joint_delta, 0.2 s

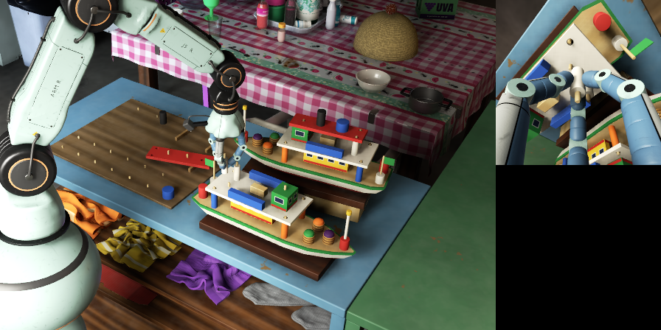R joints 35 18 108 4 50 -53, 374 -258 203, 0 0 -100, 96 28 0, 11, tips 0 -14 146, 12 6 147, -12 6 146. Torso joints 310. Base. Camera -726 -1010 1124, 70 43 -57, 54 -84 3

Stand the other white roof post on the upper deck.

R512516497497486492489t500509496i489494494m511494494 B500500500
